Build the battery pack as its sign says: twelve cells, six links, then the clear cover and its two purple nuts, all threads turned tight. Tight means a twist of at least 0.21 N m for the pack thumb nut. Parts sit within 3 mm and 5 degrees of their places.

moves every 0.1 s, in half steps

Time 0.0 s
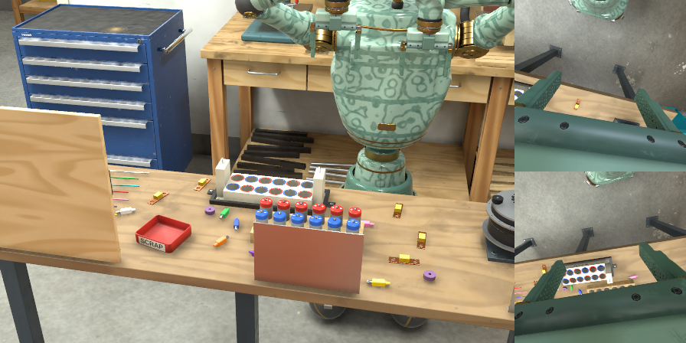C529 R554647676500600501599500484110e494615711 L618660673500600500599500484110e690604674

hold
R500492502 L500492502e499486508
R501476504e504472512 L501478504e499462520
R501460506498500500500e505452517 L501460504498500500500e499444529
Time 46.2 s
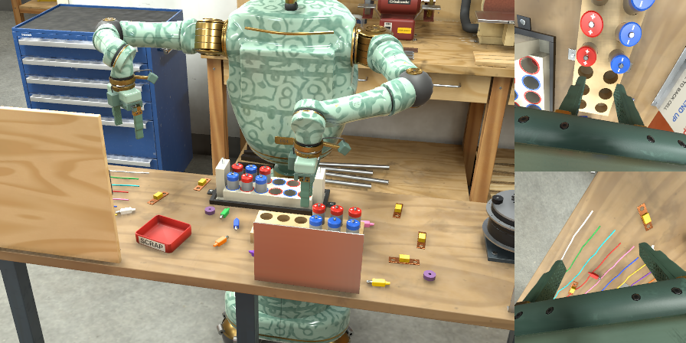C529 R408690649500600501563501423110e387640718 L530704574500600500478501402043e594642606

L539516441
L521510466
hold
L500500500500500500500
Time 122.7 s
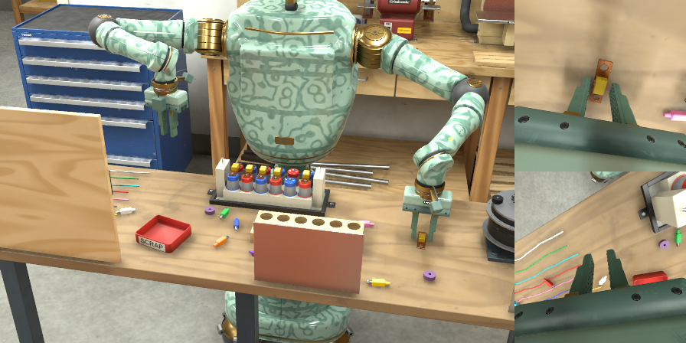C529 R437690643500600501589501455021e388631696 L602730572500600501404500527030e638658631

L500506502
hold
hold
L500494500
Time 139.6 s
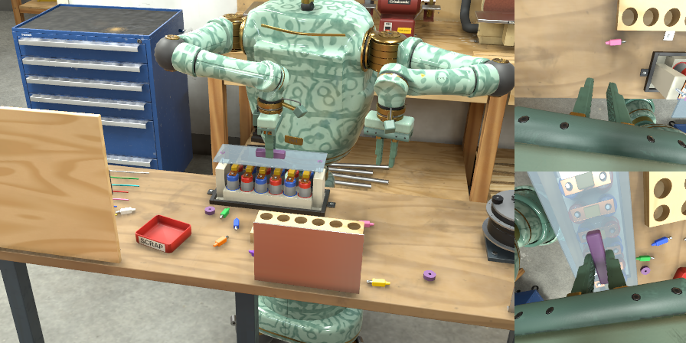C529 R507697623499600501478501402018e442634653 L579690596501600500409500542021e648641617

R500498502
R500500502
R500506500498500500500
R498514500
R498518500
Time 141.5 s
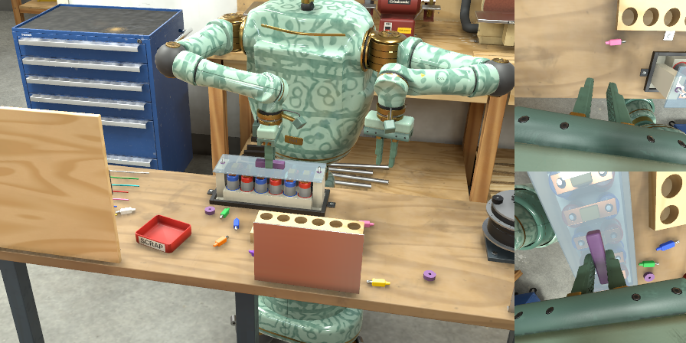C529 R507705623499600500478500402018e442639653 L579690596501600500409500542021e648641617

R500502502500500500510
hold
hold
hold
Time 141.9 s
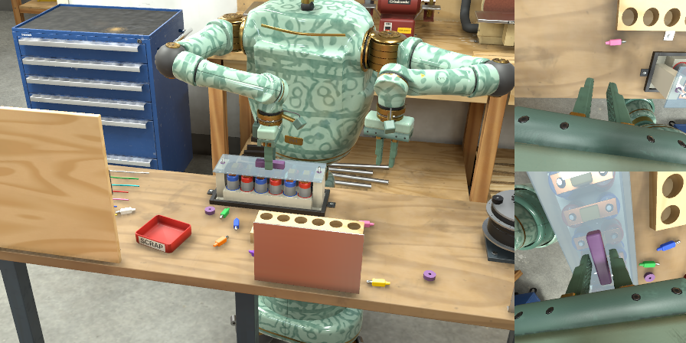C529 R507705624499600500478500402028e442639653 L579690596501600500409500542021e648641617

R500484500 L503504491500486500500
R500458500 L510514472500460500500
R496444499500498500500 L516524451500432500500
R489450496500494500500 L520532434500410500500
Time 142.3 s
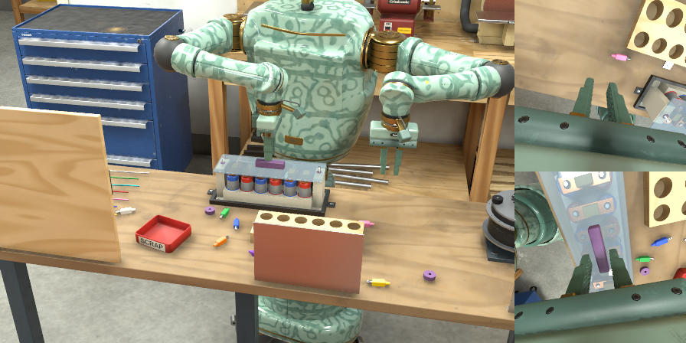C529 R506697623500600500479500402028e441635653 L582694589500600501400500507021e648641617

R465466485500482500500 L522538425500398500500
R433484472500464500500 L524538423498394498500
R407500460500450500500 L524538421498394498500
R396514456500444500500 L522538422498394500500
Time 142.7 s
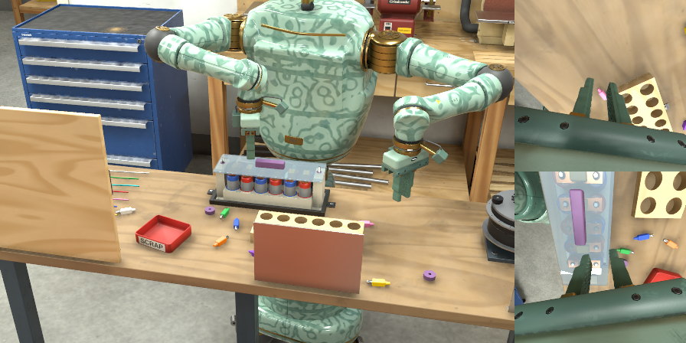C529 R491695616500600500508500400028e435630658 L587703572501600501424501435021e645643615

R395530454500442500512 L524538423498394500519
R400548455500444500500 L524538423500394498500e472504474
R413568461500452502500 L524538421500394498500e470502475
R428586469500460502500 L524538421498392498500
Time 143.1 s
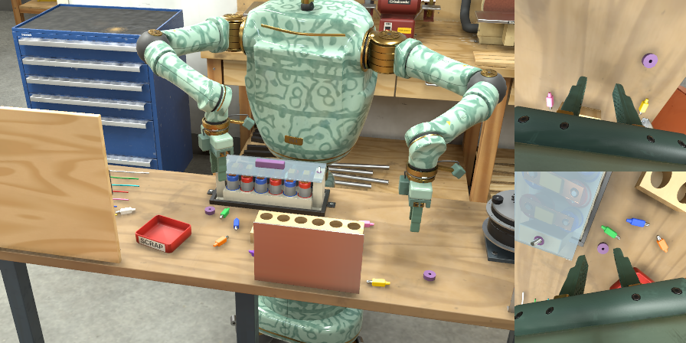C529 R471707607500600501544501410040e428633663 L592711555501600501493502400040e640645609

R450590480498472500500 L524538423498392500500
R474580490498484500500 L524538423498394500500
R489554498 L521534430498404498500
R498524500 L517528443498422498500
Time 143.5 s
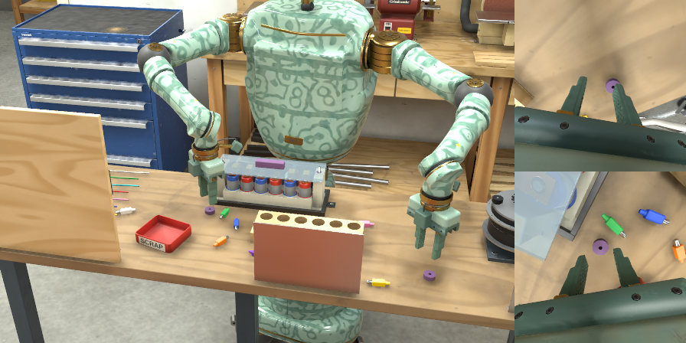C529 R466721605500600501553501415040e428642663 L597719540501600502562501421040e630648603

L510516462498448500500
L505506483498476500500
hold
hold
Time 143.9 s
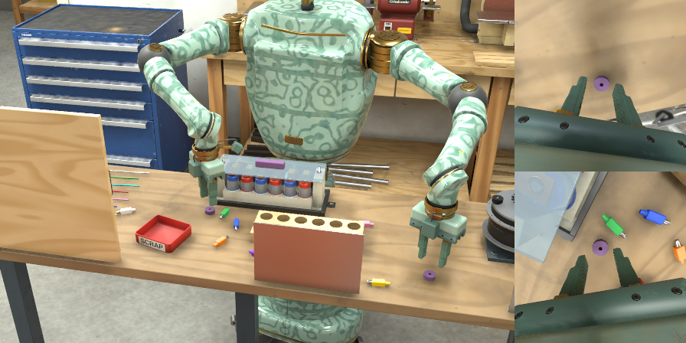C529 R466721605500600500553500415040e428643663 L598721537501600501574500433040e626649601

hold
R502518500 L494510489
R502536502 L491522479
R500542502 L493524483
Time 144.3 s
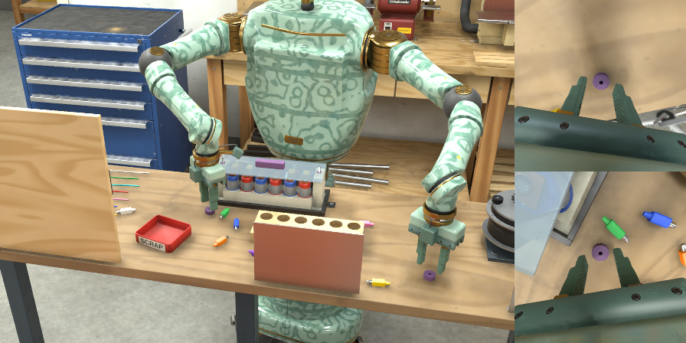C529 R466726605500600501553501415040e429645662 L597724534501600501574500432040e623651599

R500536500 L497520494
R500522502 L500522502
R500514502 L502526502
L500522500
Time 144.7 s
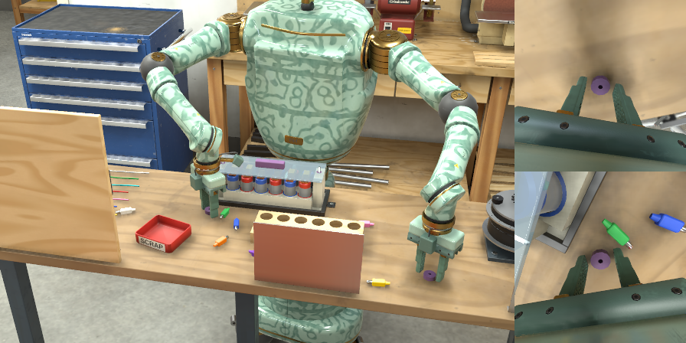C529 R466731605500600500553500415040e429648662 L597729534501600501574500432040e620654599

R500502500500500500460 L500514500498500498460
L500504500
R500498502 L500500502500500500500
hold
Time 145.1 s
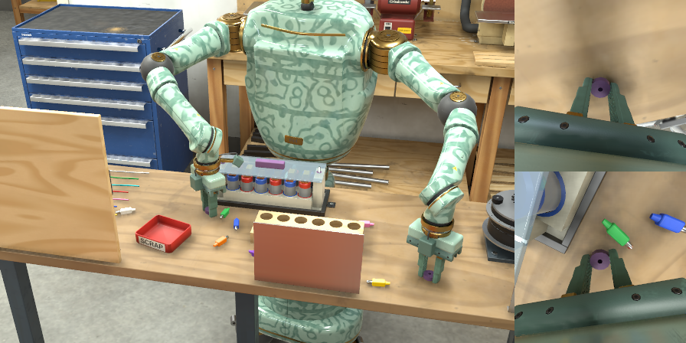C529 R466731605500600500553500415027e430649662 L597730534501600500574499432026e620655599

R500494500 L500494500
R500468502 L500466500
R500438502 L500432502e518462501
R501408504 L499402506500504500500
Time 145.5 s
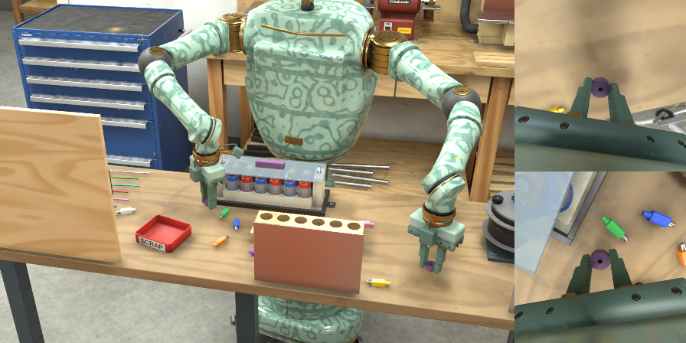C529 R466722605500600500553500415027e428645662 L597721534501600500573499432025e622651599

R504392510500506500500 L494388513500510500500
R511396529502524500500 L477392536502532500500
R519412554502546500500e475460530 L461408561502558500500
R527438583502570500500 L445430584502582500500
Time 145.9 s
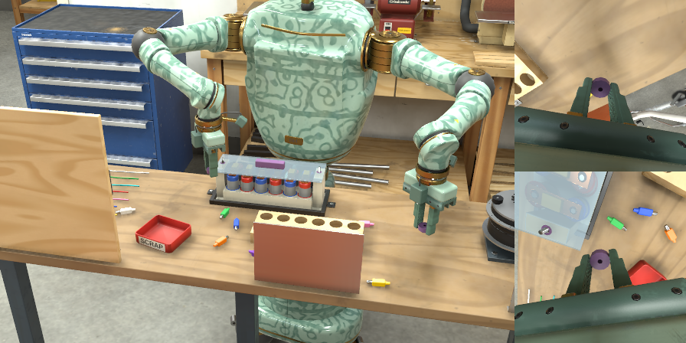C529 R468704611500600500538500407027e424633667 L592702540501600500556499417025e629642602

R532462600500586500500 L435450600502596500500
R531484592500580500500 L430468606502604500500
R523498569502562500500 L426482609502608500500
R512504539502536500500 L426492607502608500500
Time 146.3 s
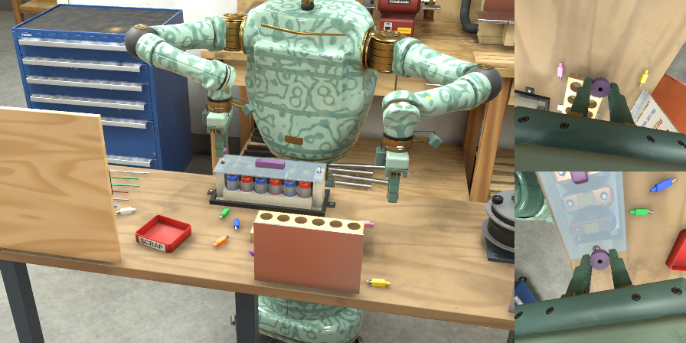C529 R474699630499600500480500402027e418633674 L576694564501600499476499403025e635640606

R504502514 L426498607504608499500
L426502609504608499500e482500487
L427504611502610500500
L426508609502608500500
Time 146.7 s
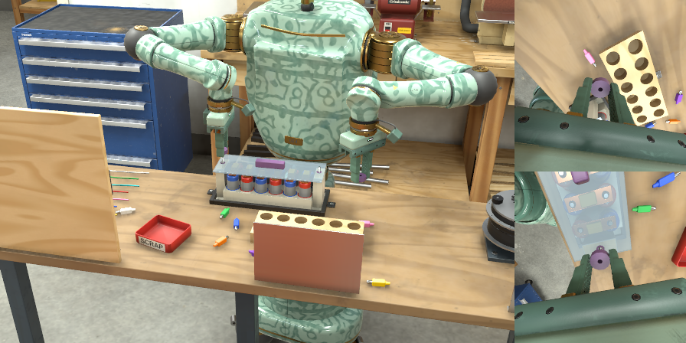C529 R474699631499600500478500402027e418634674 L560694587501600499414501450025e631641603

L424512609502608502500
R500500502 L426516609502608502500
L428516607502606500500
L438516593502590500500
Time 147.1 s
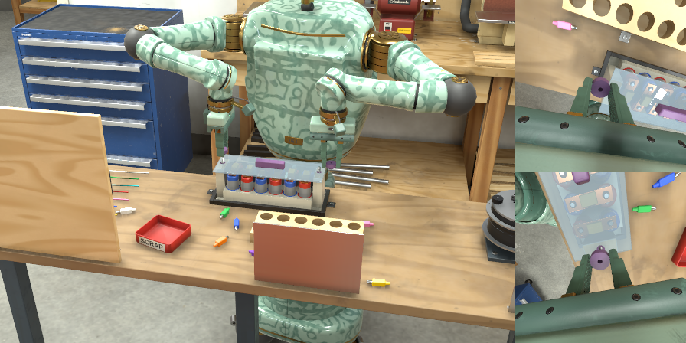C529 R474699631499600500478500402027e418634674 L545697609501600499403502524025e617644596

L453512570502568502500
L476508538502538502500
L492502513
L498500502500502500500
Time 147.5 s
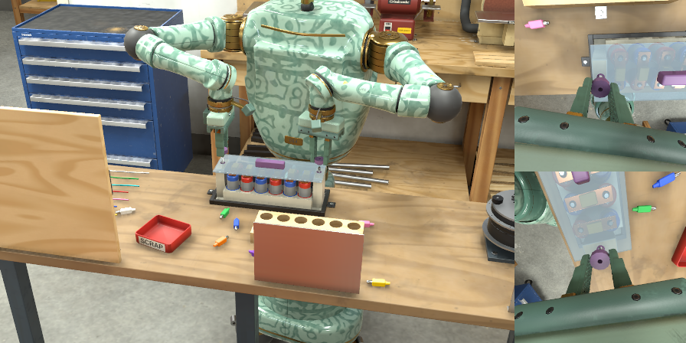C529 R474699631499600500478500402027e418634674 L540699616501600500411501546025e608647594

hold
L500500502500500500500
R502504500 L500504502
R502510500 L500510502
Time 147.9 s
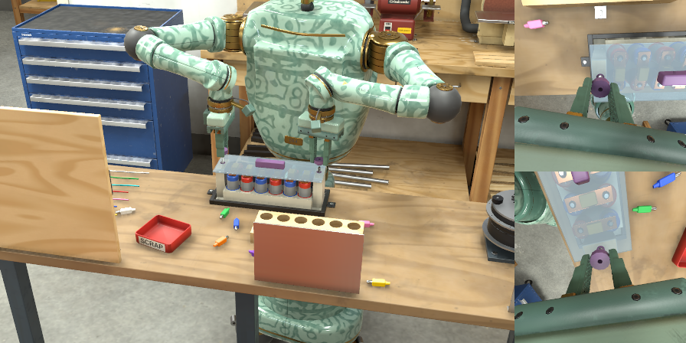C529 R475700631499600500478500402027e418634674 L540700616501600500411501546025e608647594

R500516500 L500516500
R500518500 L500516500
L500510500
hold
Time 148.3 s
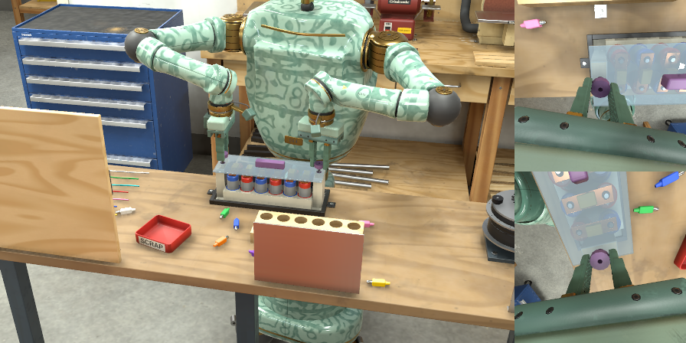C529 R474702631499600500478500402027e418635674 L540702616501600500411501546026e608650594

R500504502502500498500 L500500500
hold
R500504502500500500500
hold
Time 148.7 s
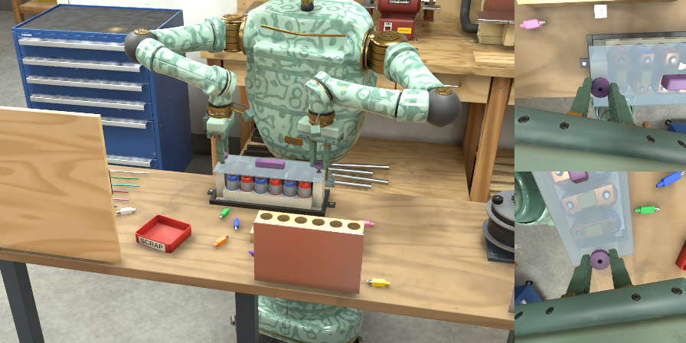C529 R474703631500600501478501402027e418636674 L540702616501600500411501546025e608650594

hold
hold
L500500502
R500504500 L500504502
R500508500 L500510502
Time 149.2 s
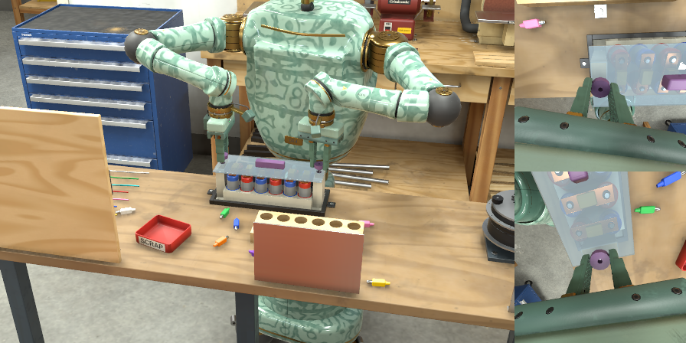C529 R474703631500600501478501402027e418636674 L540703616501600500411501546025e608650594

R500510500 L500510500
R500508500500508500500 L500508500500508500500
R500506500500550500500 L498504500500548502500
R500502500500594500500 L500504500500592500500
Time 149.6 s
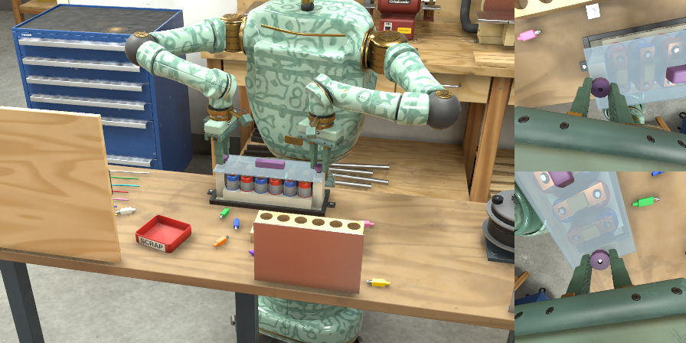C529 R474705631500600501455501411027e418638674 L540704616501600500425501566025e609652594

R500500500500614500500 L500504500500614500500
R500500500500620500500 L500504500500618500500
R500500500500622500500 L498504500500618500500e499538508
R500500500500620500500 L498504500502618500500
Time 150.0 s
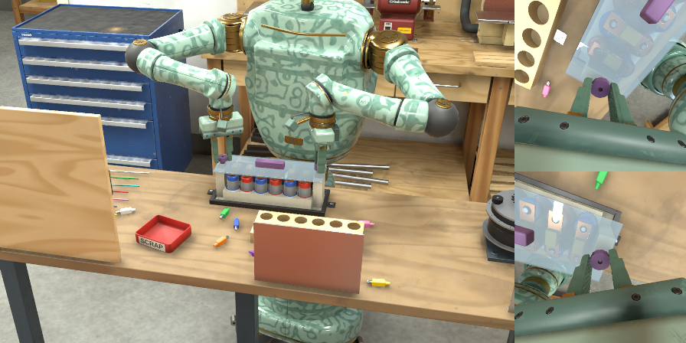C529 R474705631500600501402500478027e417644675 L540704616501600499500501600025e609658596

R498500500500620500500 L498504500502620500500
R498500500500622500500 L498504500500612500500
R498500500500622502500 L498504502500570500500
R498500500500620502500 L500504502500528500500
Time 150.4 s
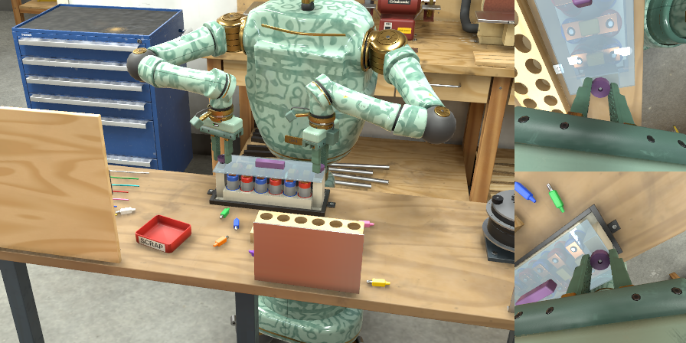C529 R475705631500600501422499563027e417650675 L540704615501600499559500580025e608663597

R498500500500620500500e505540503
R498500502500620500500
R498500502500620500500
R498500502500620502500
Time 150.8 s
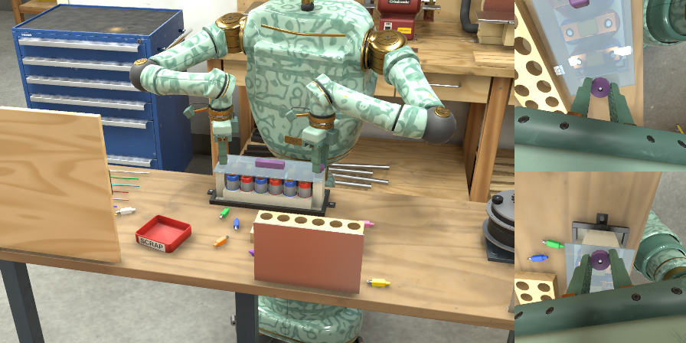C529 R475705631500600501499499600026e418658676 L540704615500600499561500580025e608663597

R498500502500620502500e506522501
R498500502500612500500
R498500502500572500500
hold
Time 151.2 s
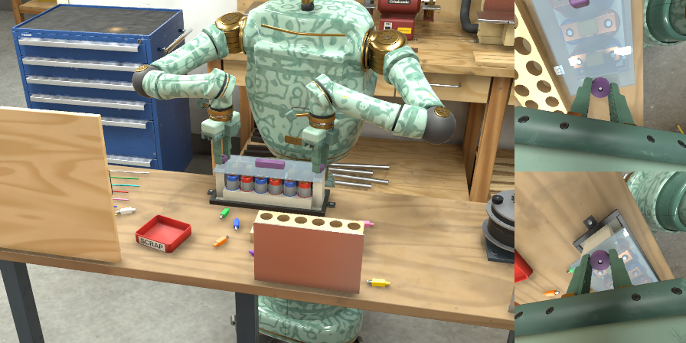C529 R475705631500600500560500580026e420663676 L540704615501600499561500580025e608663597

hold
hold
R499500504500500500510 L498504502502500500510
R499500504500500500507 L498504502502500500508
hold
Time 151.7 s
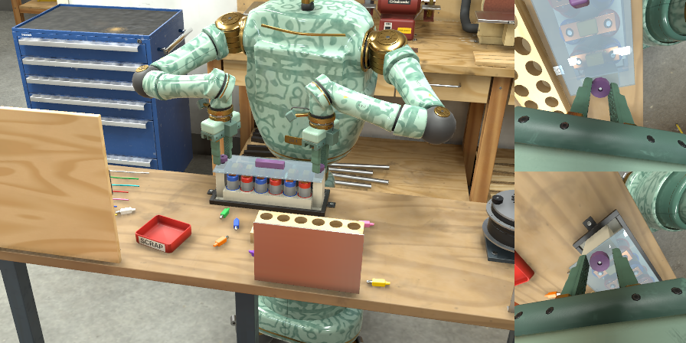C529 R475705631500600500561500579035e420663677 L540704615501600500561500580025e608663597

hold
hold
hold
hold
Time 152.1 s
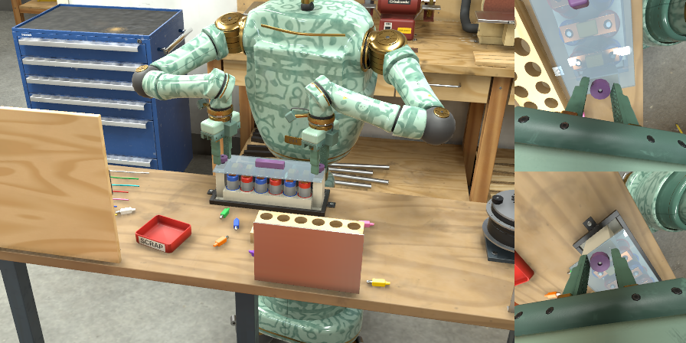C529 R474705631500600501561500580033e420663677 L540705616501600500561499580033e608664597

hold
R500498500500472500500 L502498502498474500500
R500500500500426500500 L502498500498428500500e504486497
R500500500500394500500 L500498500500394500500
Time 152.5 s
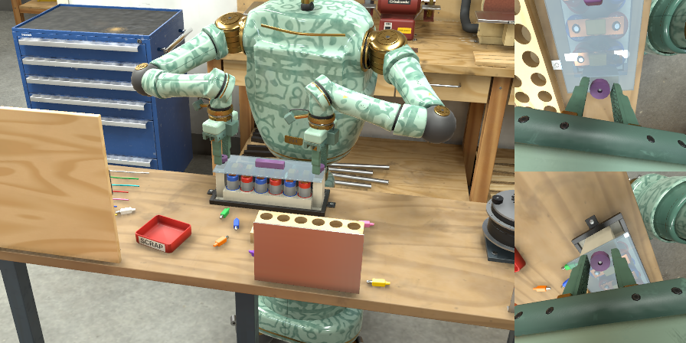C529 R474705631500600501539500592033e419661676 L540705616501600499540500592033e608662597

R500498500500382500500 L500500502500384500500
R500498500500380500500 L500500502500382500500
R500500502500382500500 L500498502500382500500
R500500502500382500500 L500498500500382500500
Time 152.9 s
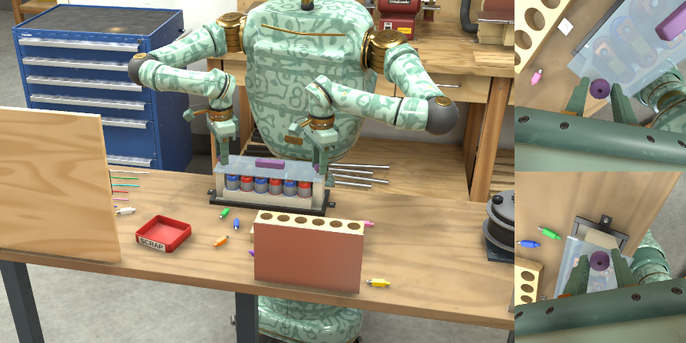C529 R474705631500600501454499589033e418653676 L540705616501600500456501590033e609655595

R500498500500380500500 L500498500500384500500e501478496
R502498500500382500500 L500500502500384500500
R502498500500382500500 L500500502500382500500
R500498502500380498500 L500498500498382500500
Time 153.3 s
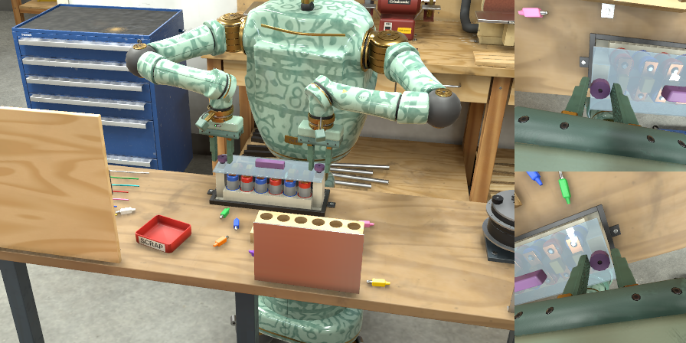C529 R474705631499600501402499521033e417646675 L540705616501600500403501524033e609650594

R500498502500380498500 L500498500500384500500
R500500500500382500500 L498498502500384500500
R502500500500382500500 L500498500500382500500
R502498500500380500500 L500498500500382500500
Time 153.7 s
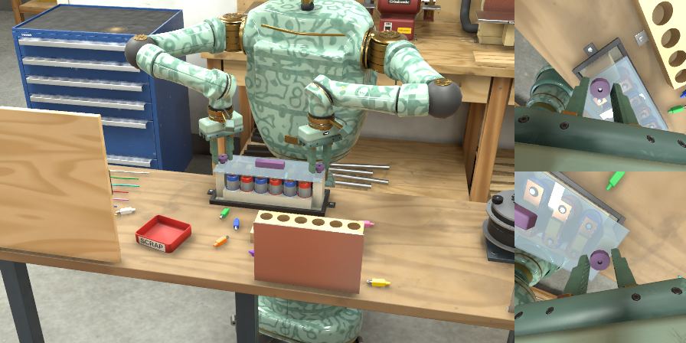C529 R474705631500600501422500438033e417639674 L540705616501600500419500441033e608644594

R500498502500380500500 L500498502500382500500e498480498
R500498502500382500500 L500500502500384500500
R500498500500382498500 L500500500500384500500
R500498500500382498500 L500498500500382500500
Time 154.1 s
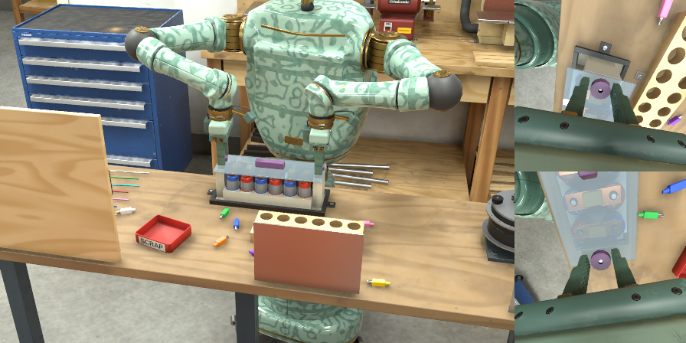C529 R474705631500600501499501400033e418634674 L540705616501600500493500400033e607639593

R500500502500380500500 L500498502500382500500
R502500502500380500500 L500498502500384500500
R502498500500382500500 L500500502500384500500
R500498500500408500467 L500500500500382500500
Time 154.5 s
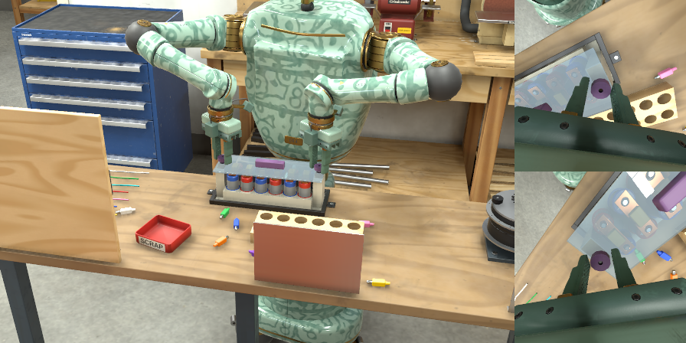C529 R475705631500600501576500435033e419629673 L540705616501600500571499430033e606633594

R500500500500454500500 L500498500500382500500e496480503
R500500502500514500500 L500498502500408500467
R500500502500572500500 L502500502500454500500
R500500502500608500500 L500500502500514502500
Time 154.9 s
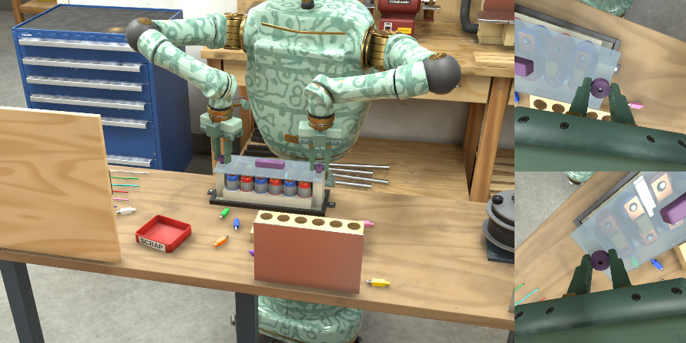C529 R474705631500600501575501433025e420628673 L540704616501600500599499487027e605629594

R500500502500620500500 L500500502500572502500
R500500502500622500500 L500500502500608500500
R500500502500620500500 L500500502500618500500
R500500502500620500500 L500500502500618500500
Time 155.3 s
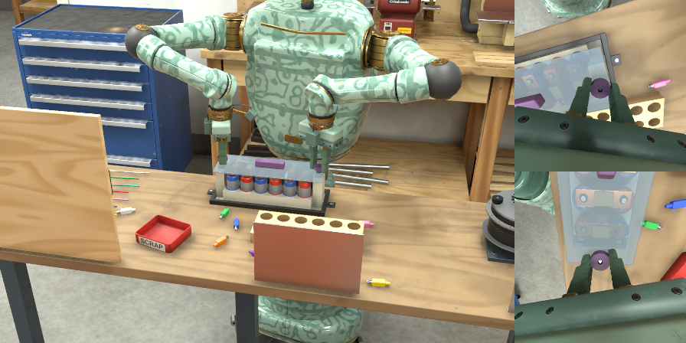C529 R474705631500600501496501400025e418633674 L540704616500600500569500428027e607633594

R500500502500620500500 L500500502500618500500
R500500502500620500500 L500500502500618500500
R500500502500620500500e494534503 L500500502500618500500e504532499
R500500502500620500500 L500500502500618500500
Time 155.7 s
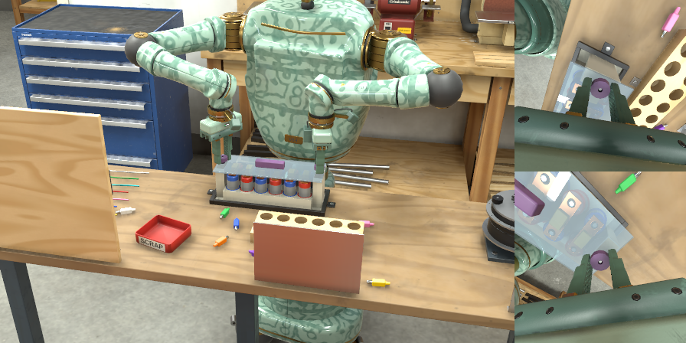C529 R474705631500600500420500440025e417639674 L540704616500600500489500401027e608639594

R500500502500618500500 L500500502500618500500
R500500502500618500500 L500502502500616500500
R500500502500620500500 L500502500500616500500
R500500502500620500500 L500502500500618500500
